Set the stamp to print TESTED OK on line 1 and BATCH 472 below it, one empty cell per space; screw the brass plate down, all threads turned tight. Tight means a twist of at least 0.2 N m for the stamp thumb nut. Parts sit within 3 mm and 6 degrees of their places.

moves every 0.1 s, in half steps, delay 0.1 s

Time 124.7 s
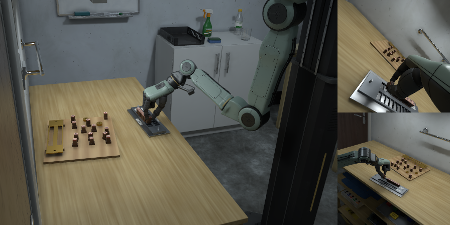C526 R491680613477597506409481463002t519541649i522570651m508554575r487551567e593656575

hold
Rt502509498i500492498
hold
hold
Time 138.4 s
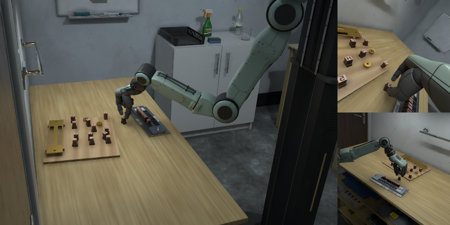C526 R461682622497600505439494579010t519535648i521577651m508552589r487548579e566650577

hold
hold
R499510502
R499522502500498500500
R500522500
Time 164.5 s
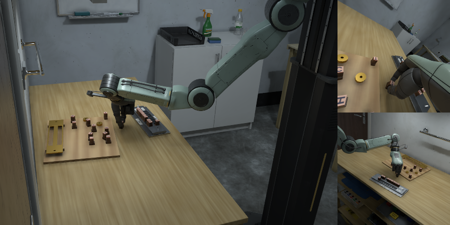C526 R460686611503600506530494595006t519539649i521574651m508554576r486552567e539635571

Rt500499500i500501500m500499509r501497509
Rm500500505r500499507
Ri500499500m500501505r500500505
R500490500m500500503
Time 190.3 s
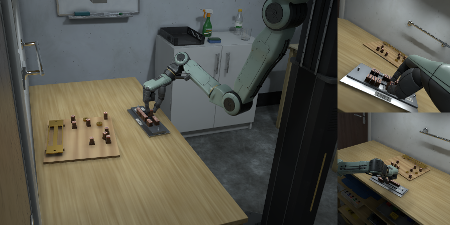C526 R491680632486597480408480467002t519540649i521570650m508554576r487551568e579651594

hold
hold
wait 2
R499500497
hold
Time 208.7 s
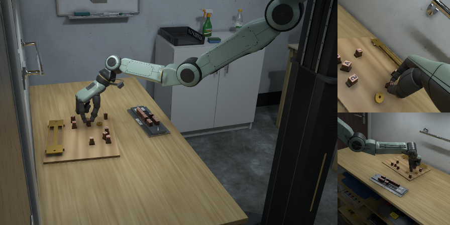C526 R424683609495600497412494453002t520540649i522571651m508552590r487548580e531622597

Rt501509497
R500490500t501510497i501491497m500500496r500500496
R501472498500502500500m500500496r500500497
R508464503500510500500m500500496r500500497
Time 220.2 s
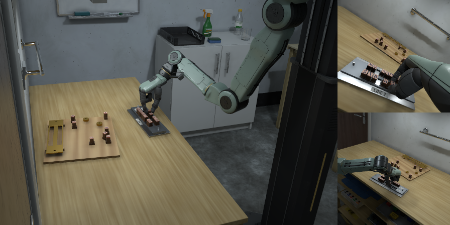C526 R489683635496599490405493469002t519541649i521570650m508554575r487552568e576650595

R502504494
hold
hold
hold
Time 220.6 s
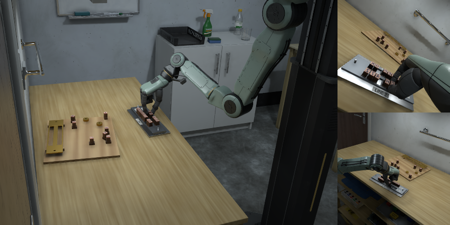C526 R489683634492600497406492468002t519541649i521570650m508554575r487552568e579651591

R501500498t502506498i501494498
R501502498t500502500i500498500
R500504500t500499500i500501500
R500504500
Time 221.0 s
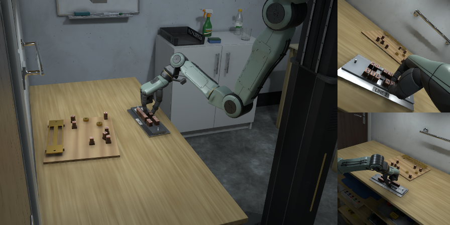C526 R489684634492600497406492468003t519541649i521571650m508554575r487552568e579651591

Rt500499500i500501500
R503496499t500499500i500501500
R504488501t500497500i499503500
R502482501t500496500i499505500m500498503r500498503
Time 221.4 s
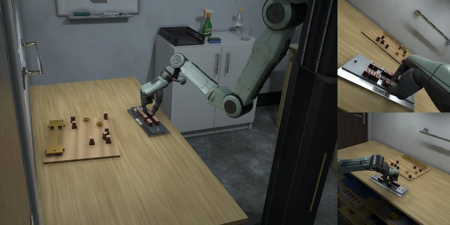C526 R489684634492600497406492468005t519539649i521572651m508554575r487552568e579651591

R494474501501500498500m500499505r500497507
R482470498t501499500m500499510r500497508
R454474493500502500500r500498507
R426482489500504500500m499500504r500499505
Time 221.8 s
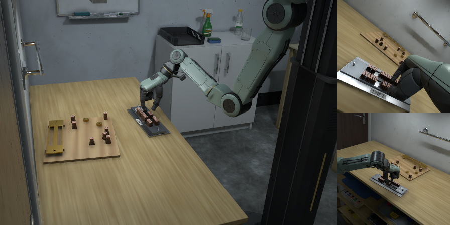C526 R488679634493600498405492468010t519535649i520577651m509553581r487549574e577651592

R406488486501504498500m499500503r500500504
R397494485501504498500
R395496485502504501500m500500503
R395498485502504501500m500500503
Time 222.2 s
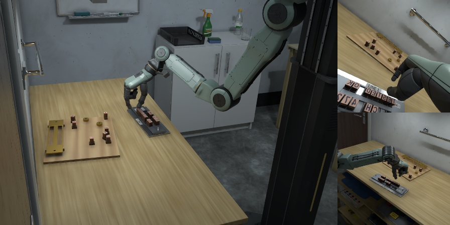C526 R469676631494600498404494471010t520536649i520577651m508552586r487548579e565645596

R397502485500504500500
R403506486502504501500
R426514489502504501500
R451518491
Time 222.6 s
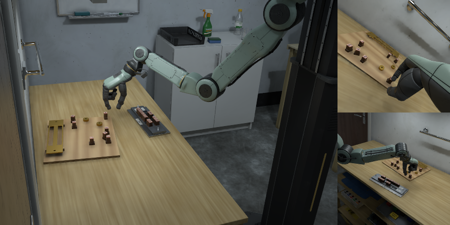C526 R447676628495600498404495474010t520536649i520577651m508552589r487548580e550637599

R476514496501502503500
R493508500
hold
hold
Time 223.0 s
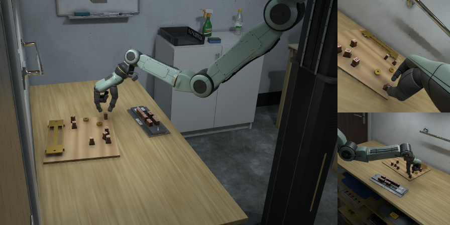C526 R440679627495600498403494475010t520536649i520577651m508552589r487548580e546633599

hold
hold
hold
R502512501
R502522504
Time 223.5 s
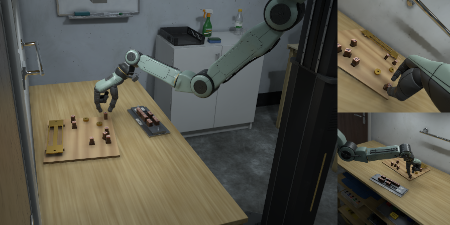C526 R440680627494600499403494475010t520536649i520577651m508552589r487548580e546634599

R501520503
R500512500
R499504497
hold
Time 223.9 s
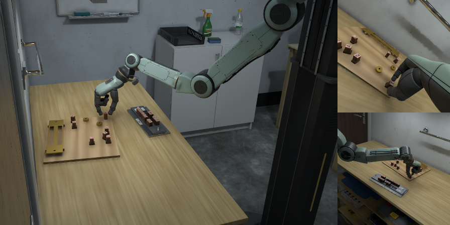C526 R440684627494600499403494475010t520536649i520577651m508552589r487548580e546634599

hold
R500500500
Rt500502500i501496500
Rt500505500i501493500
Rt500505500i501493500
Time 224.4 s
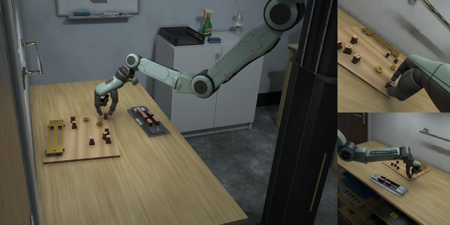C526 R440683627494600499403494475008t520537649i521576651m508552589r487548580e546634599

Rt500505500i501493500
Rt500501500i500496500
Rt500504499i501494498m500500499r500500499
Rt500508497i501491496m500500496r500500496
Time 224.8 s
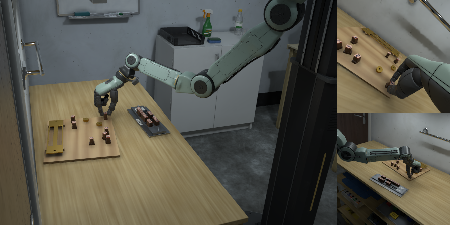C526 R440683627494600499403494475003t520539649i521571651m508552589r487548580e546634599

Rt501509497i501492497
R500496500t501510497i501491497m500500496r500500496
R500480500500502500500m500500496r500500497
R503462499500508500500t501509498m500500496r500500497
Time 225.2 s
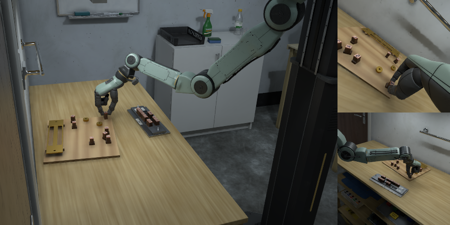C526 R440683627494600499403494475002t519540649i521570650m508552585r487549575e546634599

R513458499500528500500m500500496r500500497
R524460499500548500500m500500496r500501497
R534472499500558500500
R542486499500564500500m500500497r500501497
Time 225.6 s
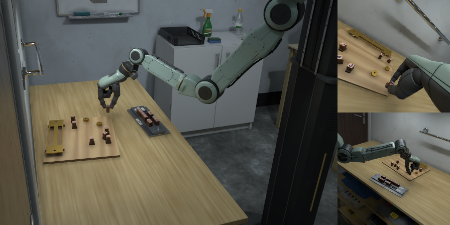C526 R444674627494600500400494501002t519540649i521570650m508553580r487549571e550638595

R548500500501568498500m500501497r500501497
R545516501501568498500
R539530499501568498500
R530542498501560498500m500501499r500502499
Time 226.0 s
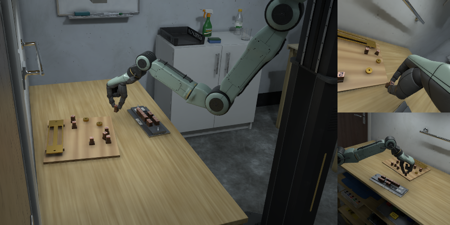C526 R454675628495600503413494550002t519540649i521570650m508554577r487550568e560646585

R516548498503546499500
R506546499501530498500
R500530500
R499516502
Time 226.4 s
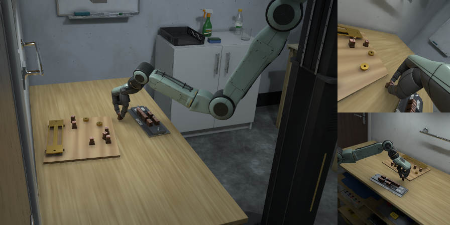C526 R457684628496600504432494573003t519540649i521570650m508555576r487552567e563648580

R500508500
R501504498
hold
hold
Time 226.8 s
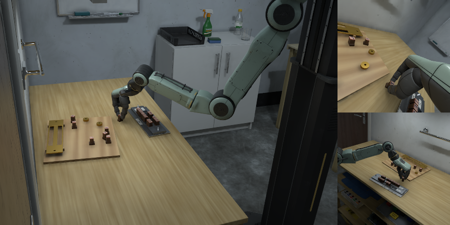C526 R457686628496600504432494573003t519540649i521570650m508555576r487552567e563648580

hold
Rt501505499i501496499
Rt500501500i500499500
Rt500499500i500501500
hold
Rt500499500i500501500
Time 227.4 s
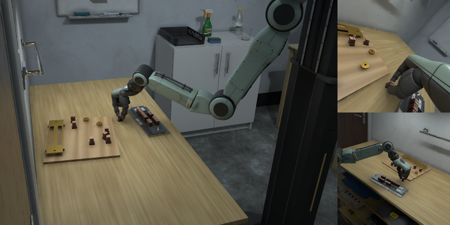C526 R457686628496600504432494573005t519539649i521571651m508555576r487552567e563648580

Rt500499500i500501500
Rt500495500i499505500m500500501r500500501
Ri499506499m500501504r500498505
Rt500497500m500498508r500499506
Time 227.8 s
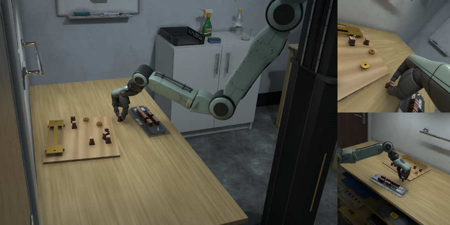C526 R457686628496600504432494573009t519536649i521574651m508555577r487552568e563648580

Rt501500500i500502500m500496507r500499506
R500490500m500498507r500499506
R500472500m500500506r500498505
R500464500502490501500t500501500r500498505
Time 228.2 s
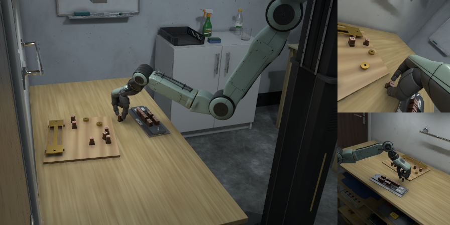C526 R457685628496600504432494573010t520535649i521577650m508552585r487550576e563648580

R500470500503468502500
R502480501501450503500m500500501
R501484503501440503500
R501488503501436503500
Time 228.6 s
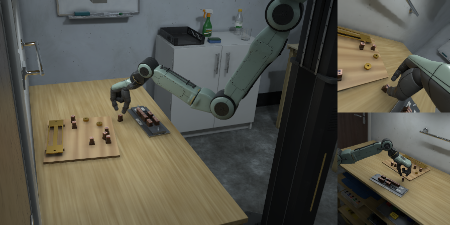C526 R457678628494600504415492552010t520536649i521577650m508552589r487548580e564648582

R500488500501436503500
R500492500499436504500
R501502503498434503500
R501510503498432503500
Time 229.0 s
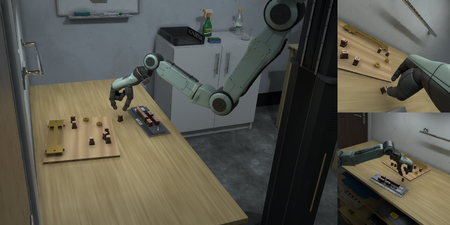C526 R456677628490599502401490505010t520536649i521577650m508552589r487548580e565647588

R499512502498432503500
R499512502498434503500
R501512503496434502500
R502512504497440501500
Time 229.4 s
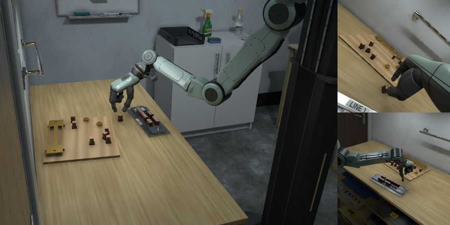C526 R456679628488599495411488456010t520536649i521577650m508552589r487548580e558642598

R501510503497454501500
R500508500497468501500
R499506497
R501506498500496500500
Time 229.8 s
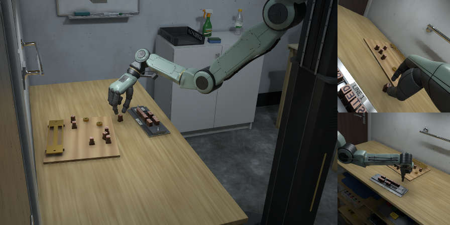C526 R456681628490599490429486431010t520536649i521577650m508552589r487548580e550633607

hold
hold
hold
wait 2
R500510500500502500500
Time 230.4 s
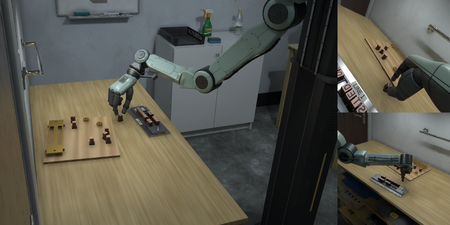C526 R456682628490599490429486431010t520536649i521577650m508552589r487548580e549632607

R498520499
R501520498
R500512500
hold
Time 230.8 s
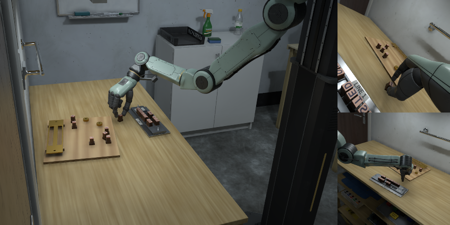C526 R456685628490599490429486431010t520536649i521577650m508552589r487548580e549633607

R500500500
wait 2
Rt500504500i500496500
Rt500506500i500494500
hold
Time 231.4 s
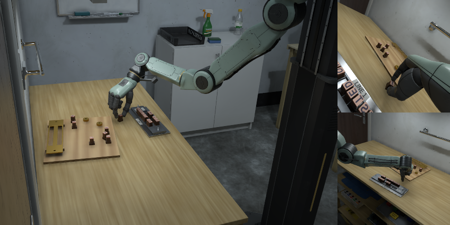C526 R456686628490599490429486431009t520536649i521576650m508552589r487548580e549633607

Rt500506500i501494500
Rt500502499i501497499
Rt500505498i501494498m500500499r500500498
Rt501508497i501492497m500500496r500500496
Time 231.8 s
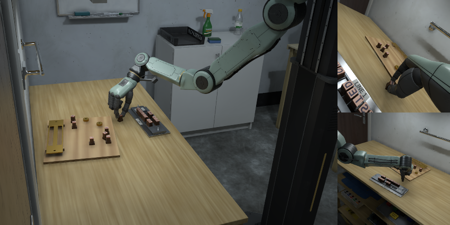C526 R456686628490599490429486431002t520541649i521572651m508552589r487548580e549633607

hold
R500490500m500500496r500500496
R500470500498500499500m500500496r500500497
R511450505497506498500m500500496r500500497
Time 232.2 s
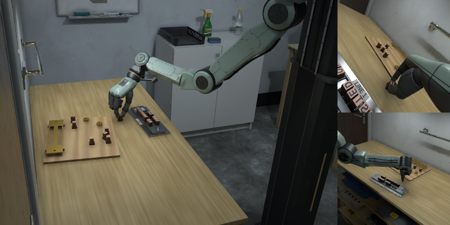C526 R456685628490599490429486431001t520541649i521571650m508552585r487548576e549633607

R533438515493518496500m500500496r500501497
R563446525491526496500
R589468535489532498500m500500496r500501497
R603492540487534498500
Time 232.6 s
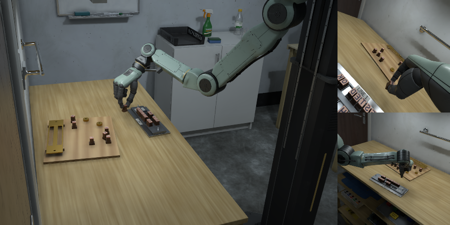C526 R463673631490599488421485441001t520541649i521571650m508553581r487549572e555636606

R606508539487532498500m500500497r500501497
R584526532489526498500m500501498
R550542519492518497500
R521542509494510498500m500501499r500501499
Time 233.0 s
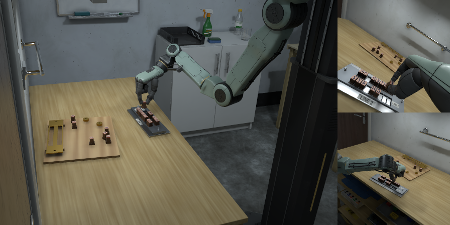C526 R484674639487597482409481462001t520541649i521571650m508553577r487550569e572646603

R506526502
R502510501
R502504501
hold
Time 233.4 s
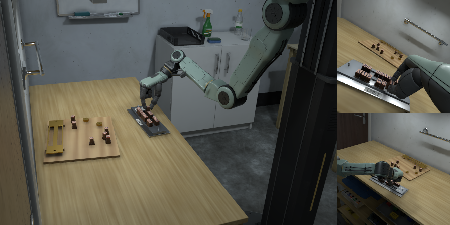C526 R487680640487597480408480467002t520541649i521571650m508554576r487551568e575647601

hold
hold
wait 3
R502500497499506497500
R503502495499512497500
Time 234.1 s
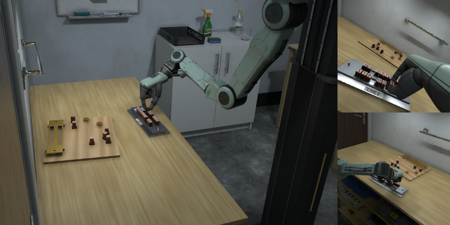C526 R487680640487597480408481467002t520541649i521571650m508554576r487551568e575647601

R502506497
R501506498
R502504501
R503504502501500498500
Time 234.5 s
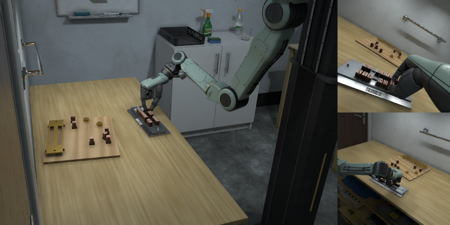C526 R488681639487597480406482472002t520541649i521571650m508554576r487551568e576648599

R500502500503500492500
R497502498506500487500
R492502497507498486500
R492502497506498487500
